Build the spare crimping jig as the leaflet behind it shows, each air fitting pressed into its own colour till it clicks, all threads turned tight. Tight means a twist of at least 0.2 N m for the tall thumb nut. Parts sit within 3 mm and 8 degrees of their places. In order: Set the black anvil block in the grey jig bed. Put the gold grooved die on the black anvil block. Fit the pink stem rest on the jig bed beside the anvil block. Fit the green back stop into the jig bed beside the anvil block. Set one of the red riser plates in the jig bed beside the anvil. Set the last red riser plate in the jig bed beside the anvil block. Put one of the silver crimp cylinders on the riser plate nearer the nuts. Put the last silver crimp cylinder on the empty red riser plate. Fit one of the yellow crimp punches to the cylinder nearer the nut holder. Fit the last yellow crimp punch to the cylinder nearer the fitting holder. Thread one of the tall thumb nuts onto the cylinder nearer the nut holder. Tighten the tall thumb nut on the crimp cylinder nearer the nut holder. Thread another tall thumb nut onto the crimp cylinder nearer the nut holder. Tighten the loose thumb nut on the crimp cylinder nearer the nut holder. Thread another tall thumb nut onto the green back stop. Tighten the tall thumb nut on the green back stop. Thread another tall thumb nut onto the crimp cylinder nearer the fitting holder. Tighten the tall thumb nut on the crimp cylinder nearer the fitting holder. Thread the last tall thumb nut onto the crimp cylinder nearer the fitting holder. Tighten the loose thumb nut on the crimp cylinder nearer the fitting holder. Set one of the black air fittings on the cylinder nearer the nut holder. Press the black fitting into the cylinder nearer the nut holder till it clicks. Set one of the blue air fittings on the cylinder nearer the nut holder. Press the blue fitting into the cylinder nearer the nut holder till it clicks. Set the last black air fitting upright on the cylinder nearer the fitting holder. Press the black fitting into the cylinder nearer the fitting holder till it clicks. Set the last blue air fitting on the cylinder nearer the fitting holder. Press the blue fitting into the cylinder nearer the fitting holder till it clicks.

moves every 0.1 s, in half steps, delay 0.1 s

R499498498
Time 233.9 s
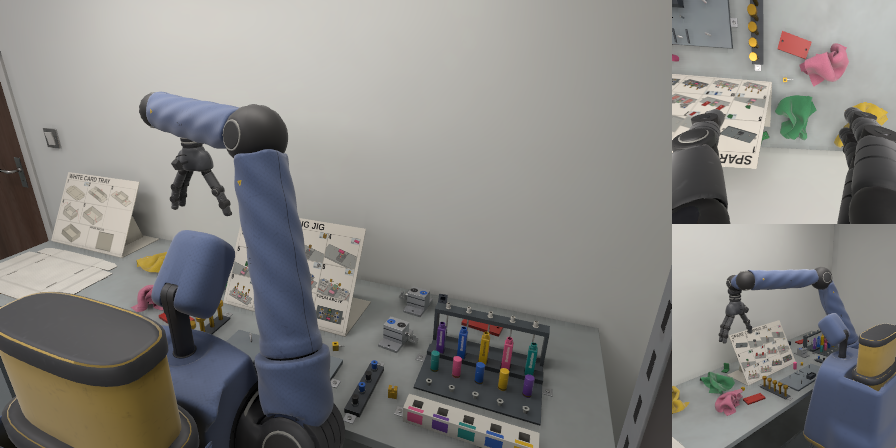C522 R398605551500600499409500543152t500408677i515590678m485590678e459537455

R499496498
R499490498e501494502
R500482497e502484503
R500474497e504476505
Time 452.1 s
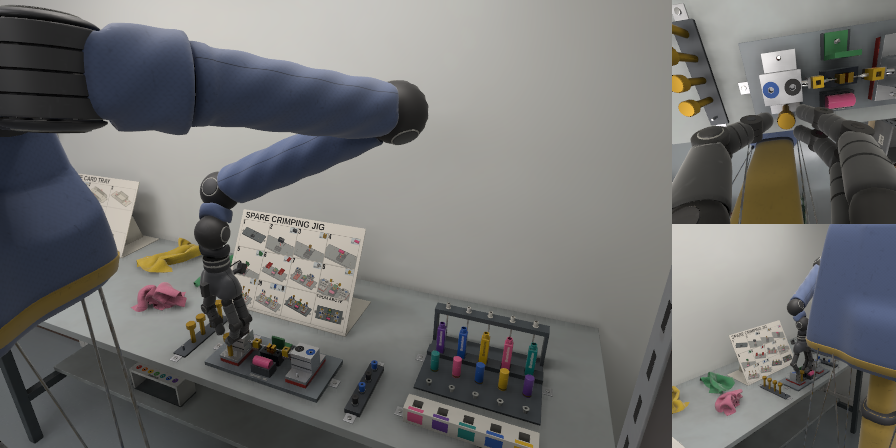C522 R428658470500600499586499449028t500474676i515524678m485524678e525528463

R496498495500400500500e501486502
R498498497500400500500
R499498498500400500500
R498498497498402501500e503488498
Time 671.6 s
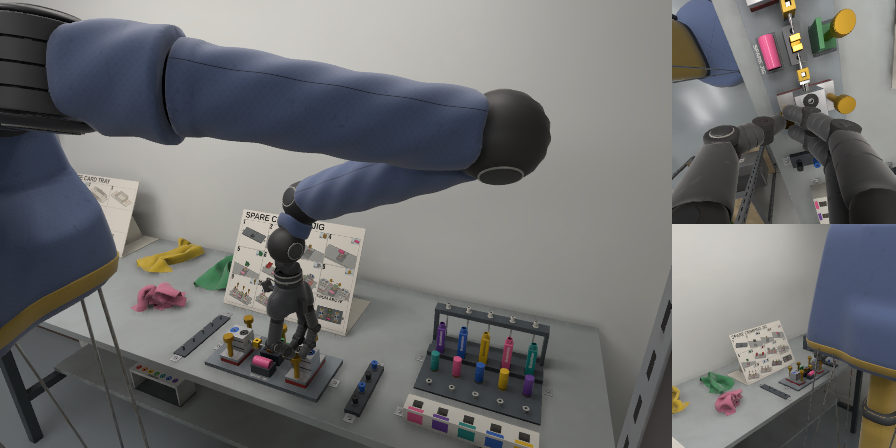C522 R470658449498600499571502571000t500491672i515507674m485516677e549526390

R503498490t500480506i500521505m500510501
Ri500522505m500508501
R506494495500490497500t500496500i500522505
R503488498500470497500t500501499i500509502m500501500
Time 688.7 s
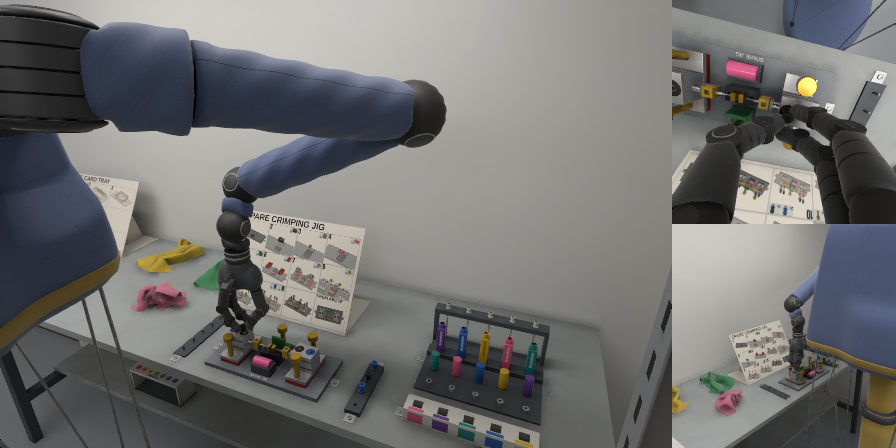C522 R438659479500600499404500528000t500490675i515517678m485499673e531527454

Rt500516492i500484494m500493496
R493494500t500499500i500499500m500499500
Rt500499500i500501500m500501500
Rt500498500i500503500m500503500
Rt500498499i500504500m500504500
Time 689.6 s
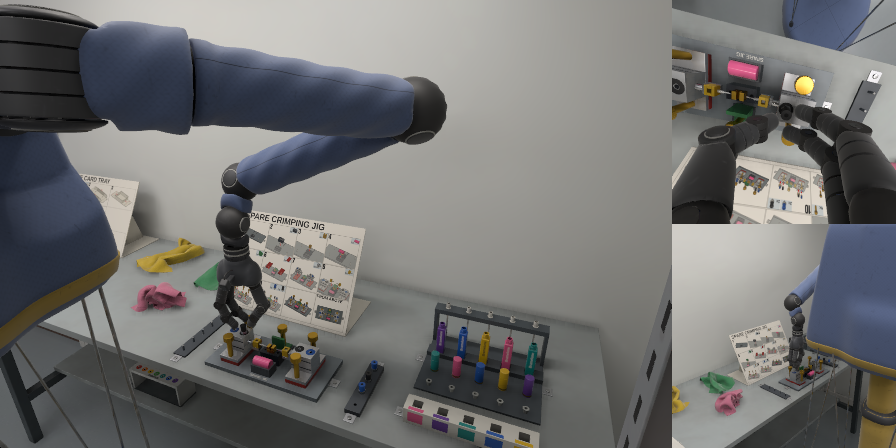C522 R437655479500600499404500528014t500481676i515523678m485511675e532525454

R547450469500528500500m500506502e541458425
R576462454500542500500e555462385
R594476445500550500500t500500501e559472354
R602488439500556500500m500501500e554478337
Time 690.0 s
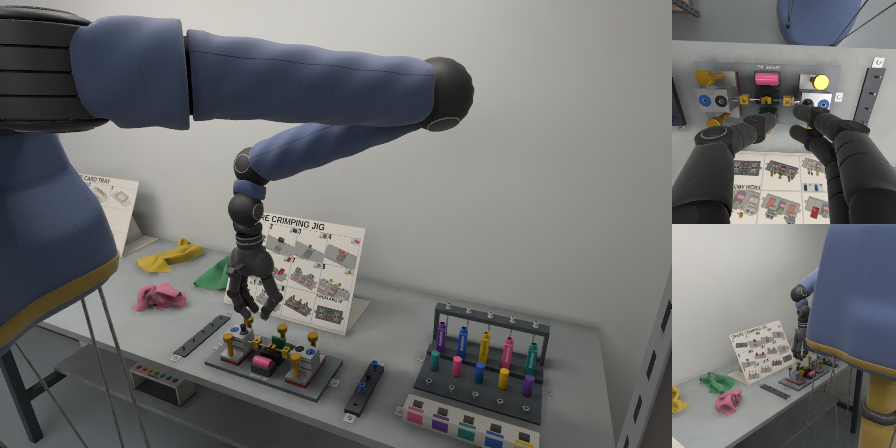C522 R449646472499600499413500549019t500478676i515520678m485519678e539517440

R603494441500560500500m500501500e545480332
R604498442500564500500e532484329
R606504441499568498500e523486333
R606508438500570497500e512490335
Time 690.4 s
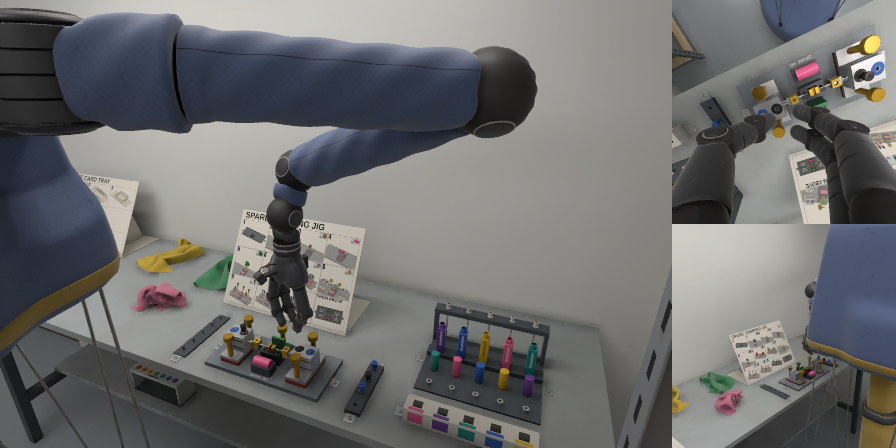C522 R471646460499600500442499582019t500478677i515520678m485520678e549513406

R610516436500572497500e503496334
R613526433500570500500e492496342
R610540436500568500500e487496369
R599550444500562497500
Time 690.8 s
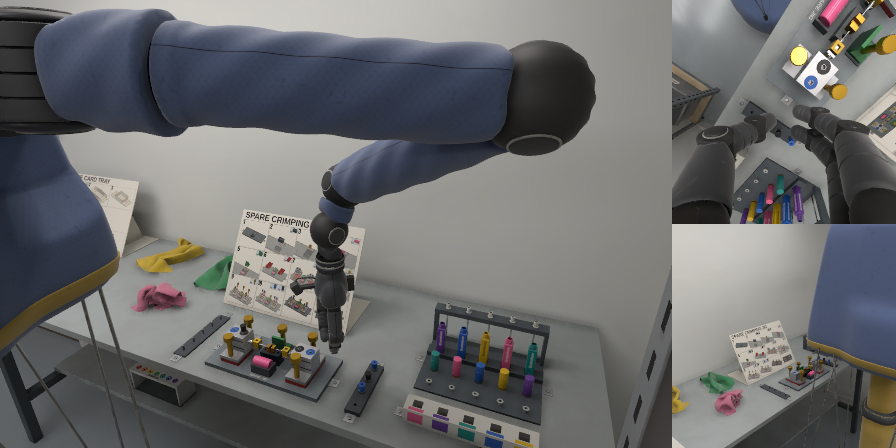C522 R495650447499600500491500600019t500478677i515520678m485520678e550512373

R571560461500548497500
R545560476502536499500
R519552488502522499500
R504538495502510499500
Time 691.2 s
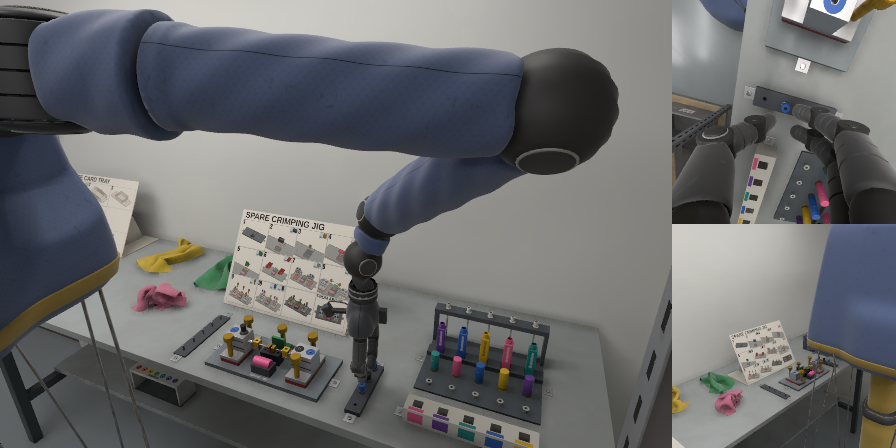C522 R509663439499600500524500597019t500478677i515520678m485520678e548513361

R497520500
hold
R496496498
hold
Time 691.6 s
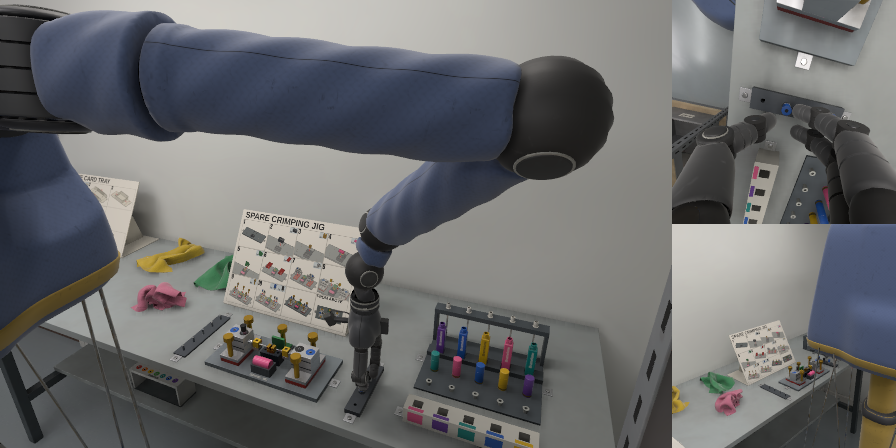C522 R509667439500600500526500597019t500478677i515520678m485520678e548515362

hold
hold
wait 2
R497512500
R497526500498500501500
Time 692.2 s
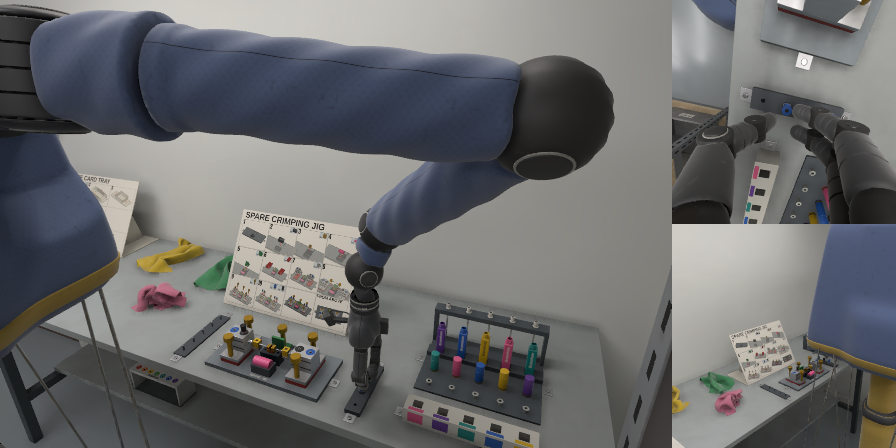C522 R509667439500600500526500597019t500478677i515520678m485520678e548515361

R497528500
R498520501
hold
R499500498
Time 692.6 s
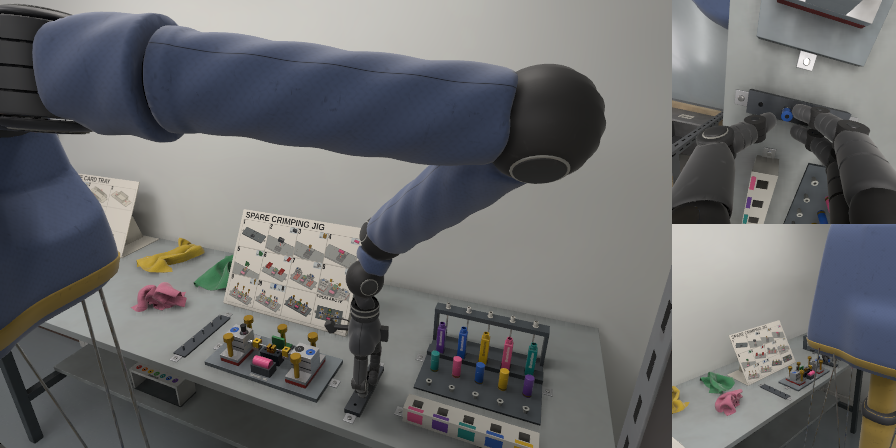C522 R509673439499600500526501597019t500478677i515520678m485520678e549517365

hold
hold
R497498500
Rt500505500i500495500m500496500
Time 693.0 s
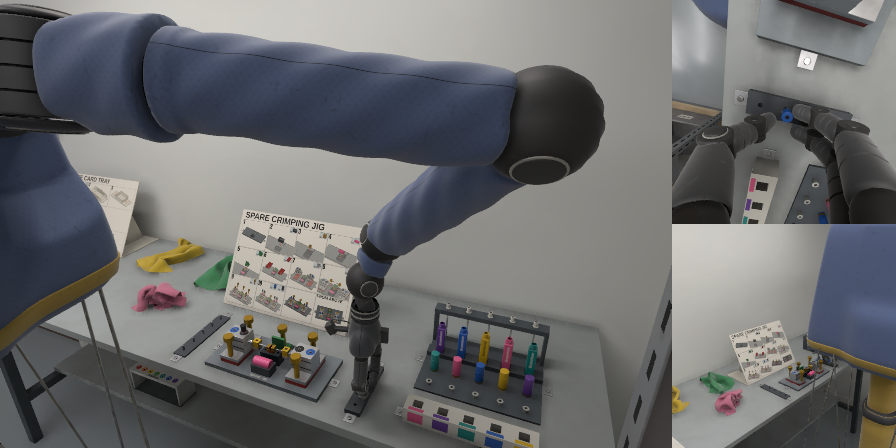C522 R509673439499600500526500597019t500478677i515520678m485520678e549517365

Rt500506500i500494500m500495500
Rt500506500
Rt500506500i500494500m500495500
Rt500501499i500499499m500495500
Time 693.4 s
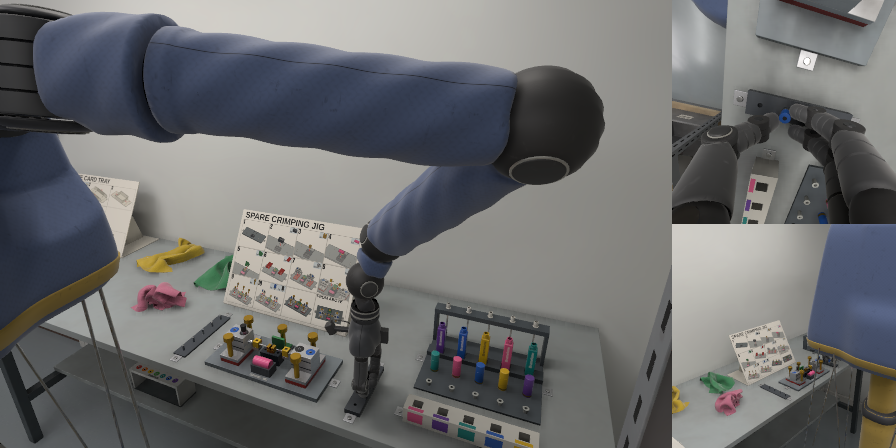C522 R509673439499600500526501597010t500483677i515516679m485516678e549517365

Rt500500499i500499499m500495500
Rm500495500
Rm500495500
Rt500506498i500495498m500497498
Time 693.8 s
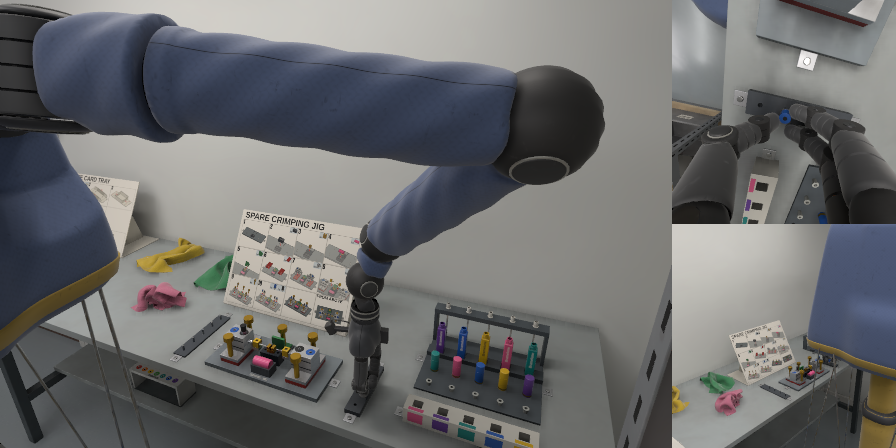C522 R509673439499600500526500597007t500484677i515516678m485511678e549517365

Rt500510496i500492497m500495497
Rt500507497i500494498m500498498
Ri500493498
hold
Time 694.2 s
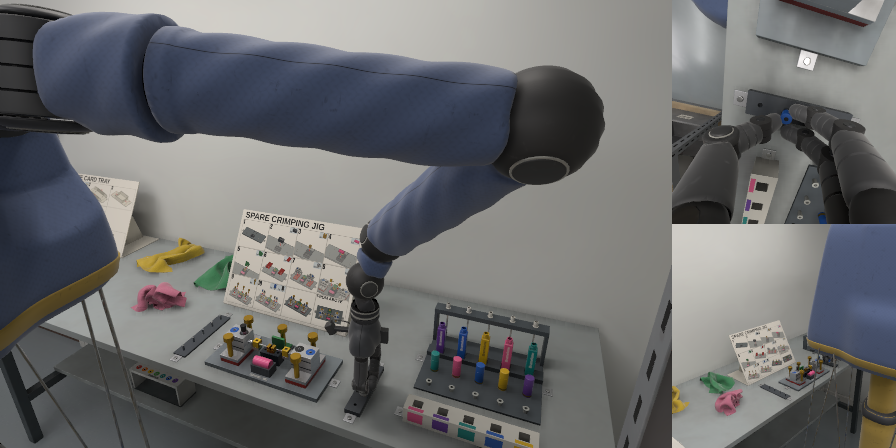C522 R509673439499600500526501597002t500486676i515516678m485506676e549517365

Ri500492497
Rt500505499
Rt500506498i500491497m500499500
hold
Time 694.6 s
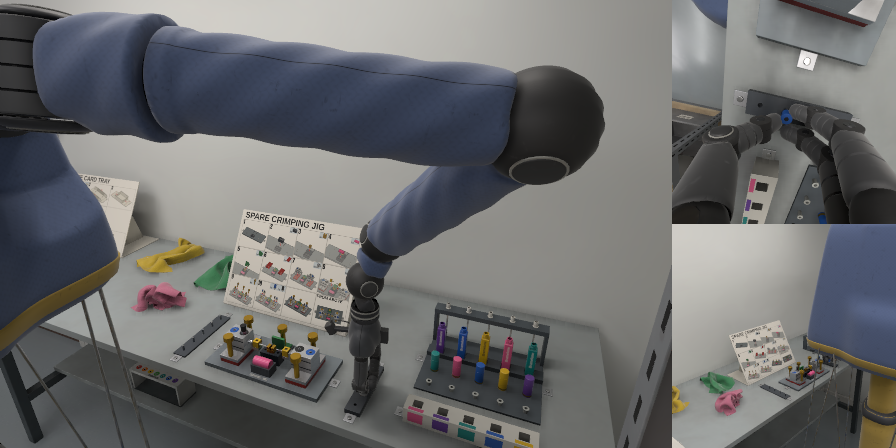C522 R509673439499600500526501597002t500486676i515516678m485506676e549517365

Ri500491497
Rt500507498i500490497
Rt500507497m500499499
hold
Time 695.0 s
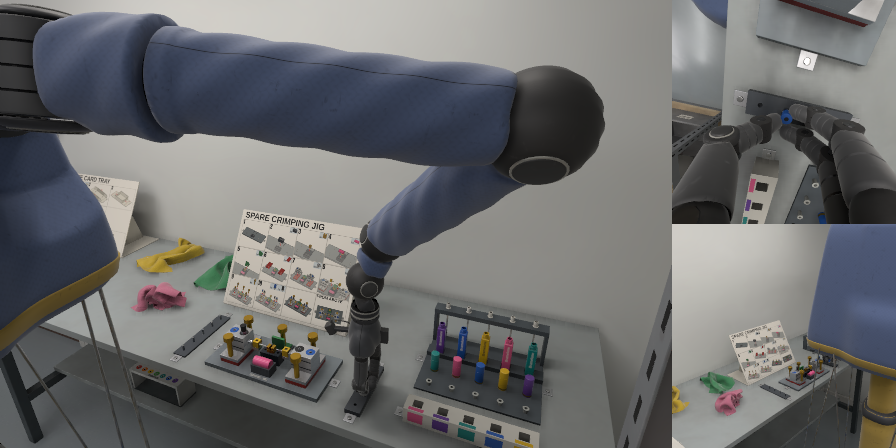C522 R509673439499600500526501597001t500487676i515516678m485505676e549517365

Rt500508497i500489496m500498499
Ri500488496
Ri500488495
R497492500t500508497i500487495m500499500
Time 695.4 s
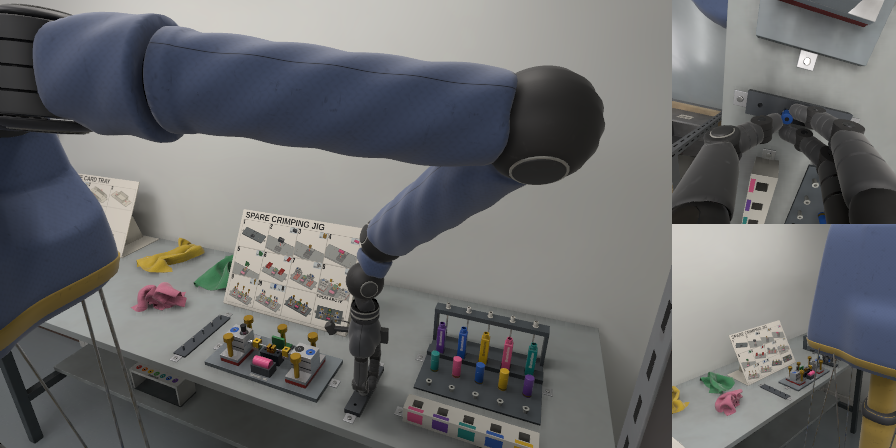C522 R509673439499600500526501597000t500487676i515516679m485504675e549517365

R497474500500498500500
R493454500500492500500t500509496m500498499e500480480
R476432511500478500500i500487495e500478487
R454420523500462500500t500510496i500486495m500498499e501482504
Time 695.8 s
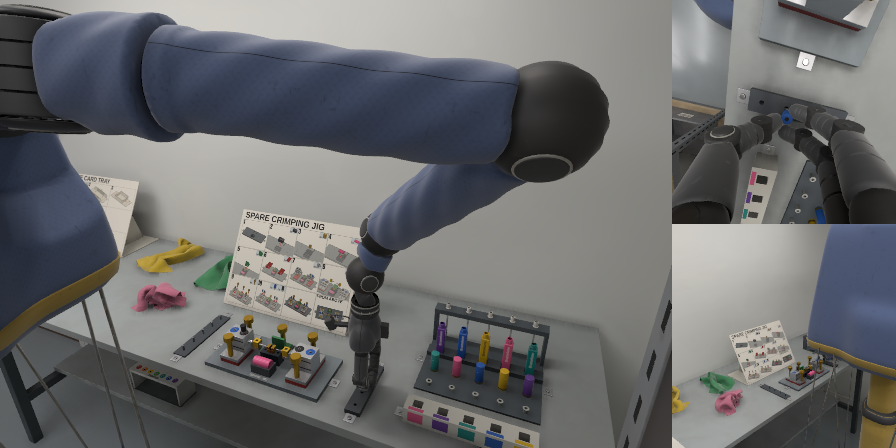C522 R509669439499600500523500597000t500487676i515516679m485503675e548515363

R426420539499448498500t500511495i500485494m500497499e508488540
R406428552499438498500i500484494e513488576
R391440561499430498500t500511495e511494613
R386450565497426500500e512496630
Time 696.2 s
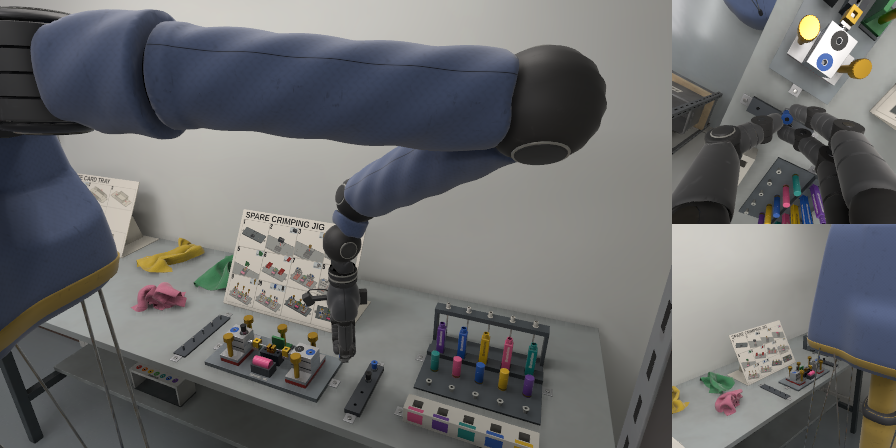C522 R496653446500600500489500599000t500488676i515516679m485502674e550512370

R384460562497424500500e503500644
R385464561500422500500e493500645
R387472559500424500500e482508647
R388478558500428500500e473518645
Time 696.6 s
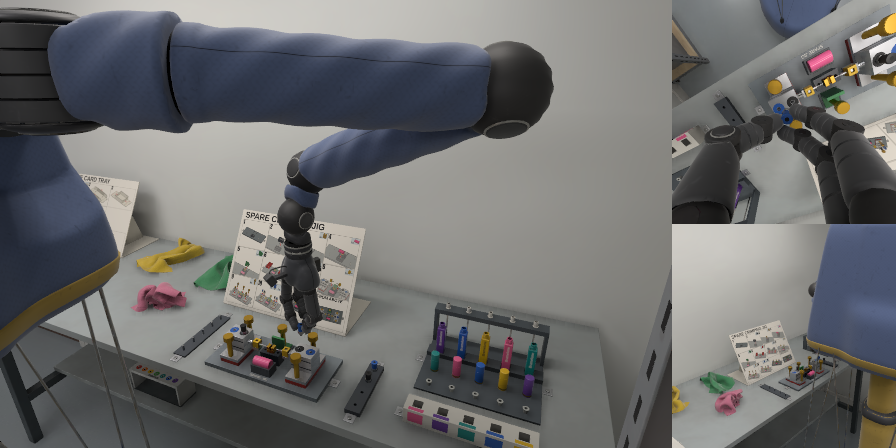C522 R473644459500600500438500579000t500488676i515516679m485502674e550512401

R388484558500432500500
R390492557500434500500
R391502559500436500500
R394514556500440500500e437524634
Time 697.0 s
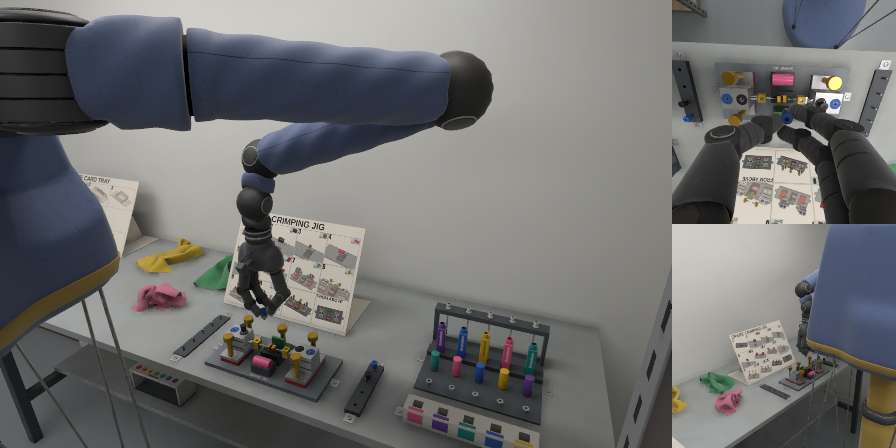C522 R450642472500600500408500538000t500488676i515516679m485502674e542515435

R410530547500448500500e445532605
R434544533501460502500e456536567
R462550516501472502500e475538530
R484544505501484502500e491536502
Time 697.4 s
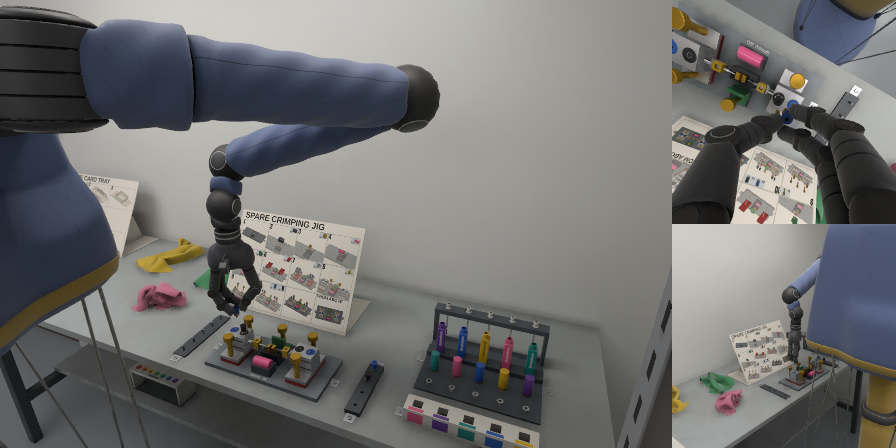C522 R432648482501600499400501501000t500488676i515516679m485502674e529522460

R496530501500492500500
R499512498
hold
hold
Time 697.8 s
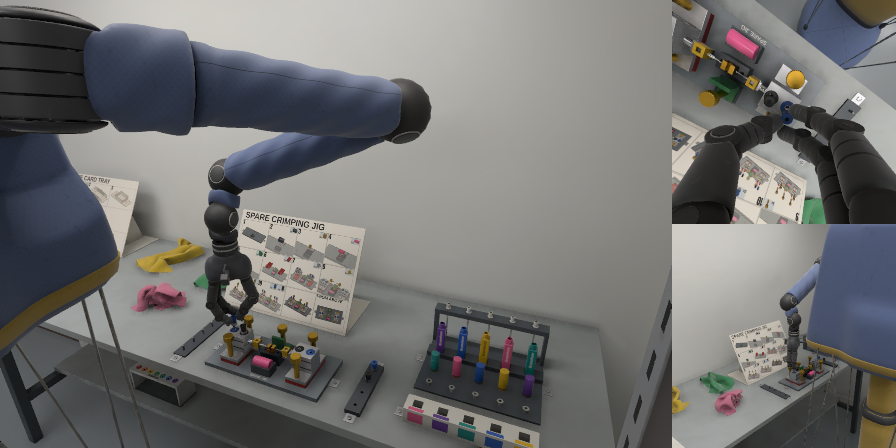C522 R430655482500600499400500493000t500488676i515516679m485502674e526527462

hold
hold
R497498500
hold
hold
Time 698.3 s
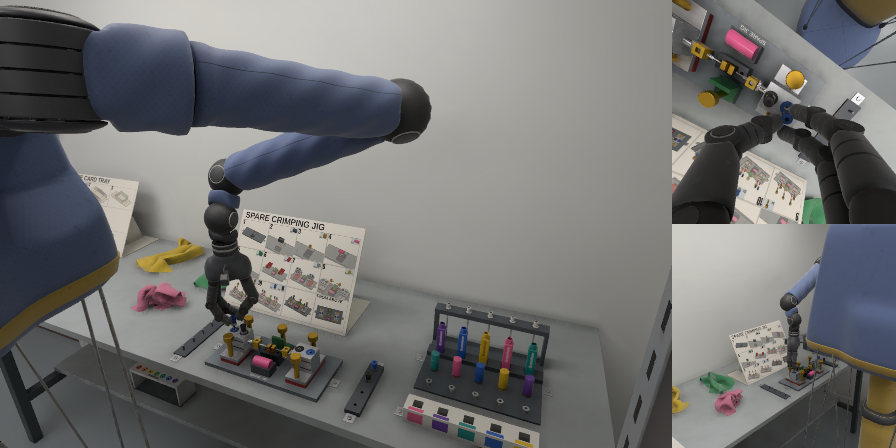C522 R430655483500600500400500493000t500488676i515516679m485502674e526527462

R496500498
R496502498
R496504498
R499504498t500510496i500483493
R499506498
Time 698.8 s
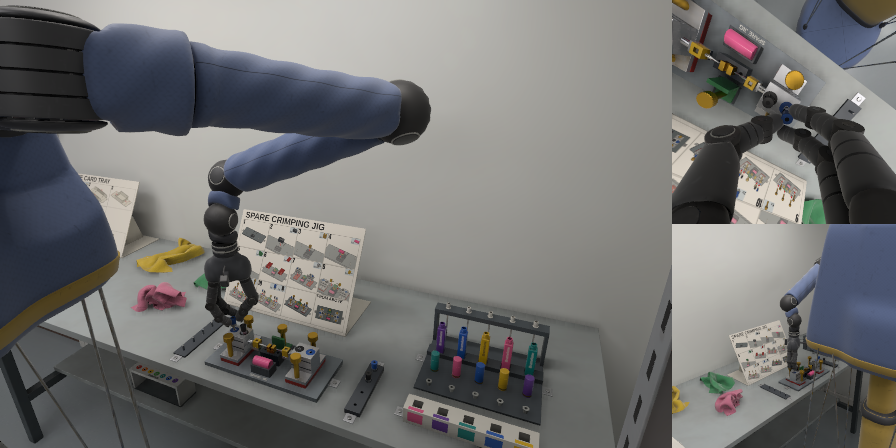C522 R430656482500600500400500493000t500488676i515516679m485502674e526528462

R497506500
R497506500
R497506500
R497504500
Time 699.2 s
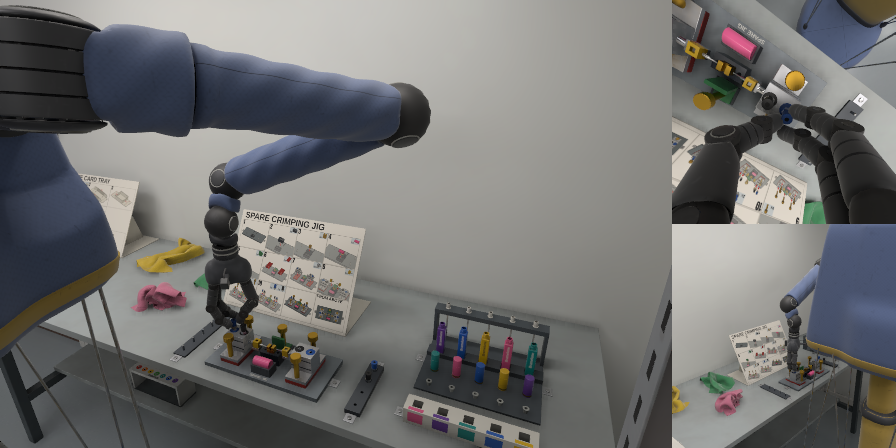C522 R430657482500600499400500493000t500488676i515515678m485501674e526529462

R497502500
hold
hold
hold
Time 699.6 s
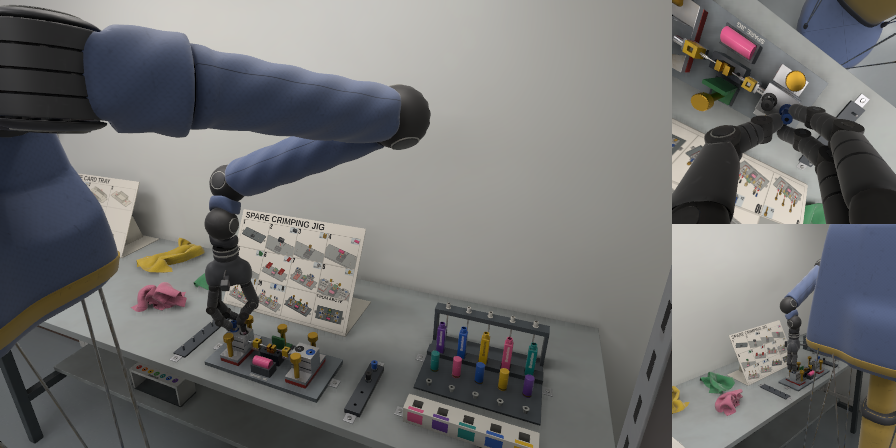C522 R430658482500600499400500493000t500488676i515515678m485501674e526530461

Rt500505498i500492497m500499500
Rt500499500i500499500m500499500
Rt500498500i500501500m500502500
R497498500t500497500i500503500m500503500
Rt500497500i500504500m500505500
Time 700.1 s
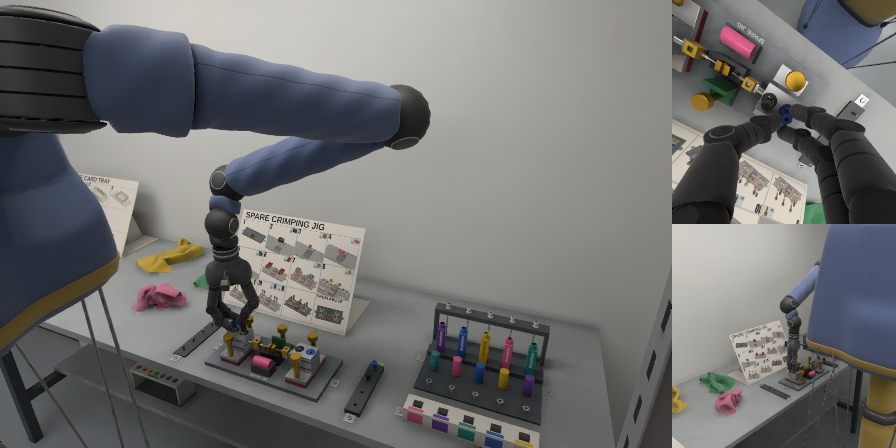C522 R430658482500600499400500493001t500486676i515517679m485501675e526530461

Rt500495500i500504499m500511501
Rm500512502
Ri500500499m500511503
Ri500498500
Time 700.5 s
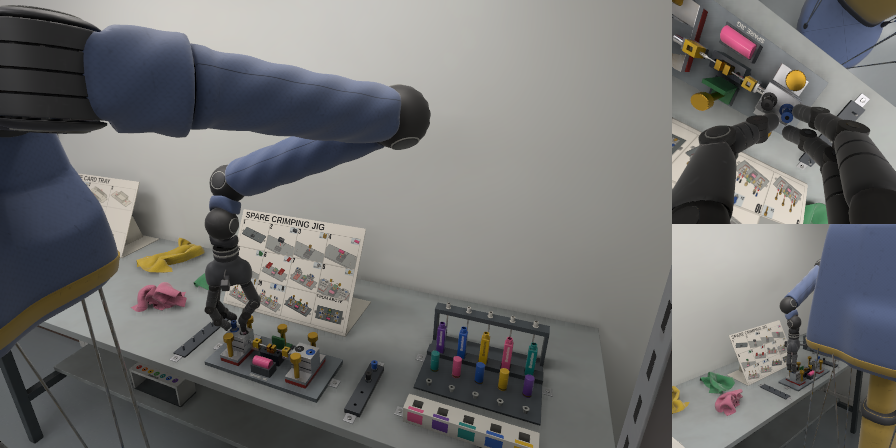C522 R430658483500600500400500493012t500481676i515521678m485511675e526530461

Rt500499501m500504502
hold
hold
R499496498m500501500
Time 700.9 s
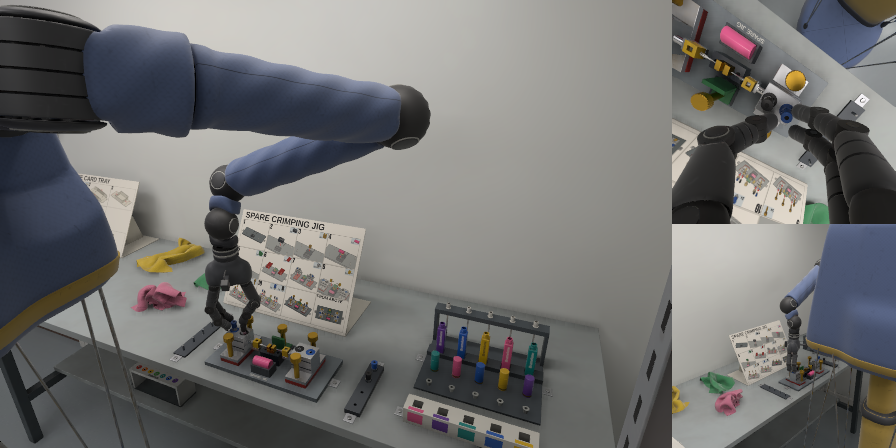C522 R430658482500600500400500493015t500480676i515519678m485517678e526530461

hold
R497490500
R496478498
R493472498499500498500
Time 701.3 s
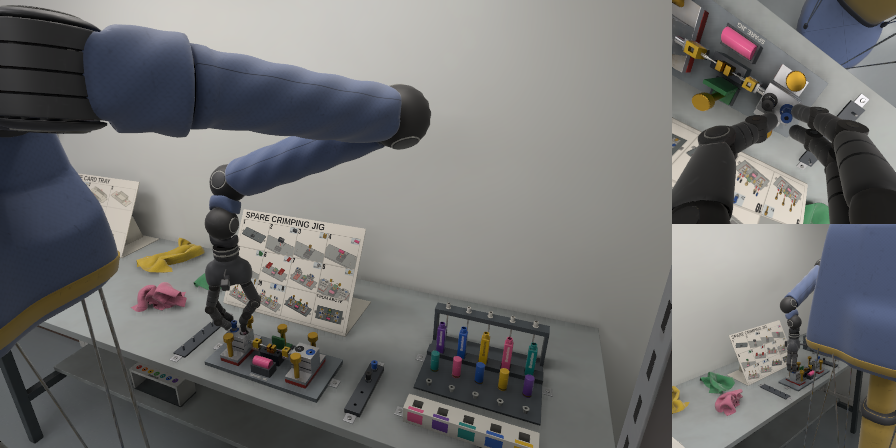C522 R430658482500600500400500493016t500480677i515519678m485518678e526529461

R488472497500500493500
R478482494499500486500
R467496490500500477500e427528586
R460504491501500472500e401540607
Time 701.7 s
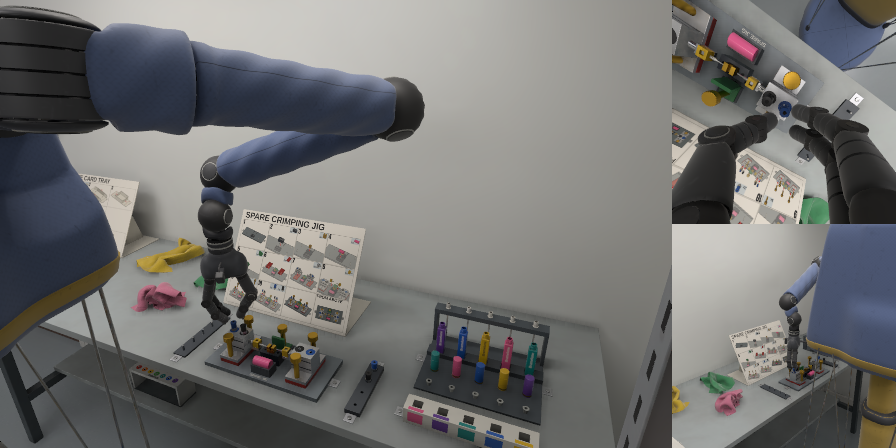C522 R429653482505600499400505493016t500480677i515519678m485518678e522526468

R460504491502498473500e389514615
R470504493503498478500e400488602
R485506494e440482559
R495510496e473486524
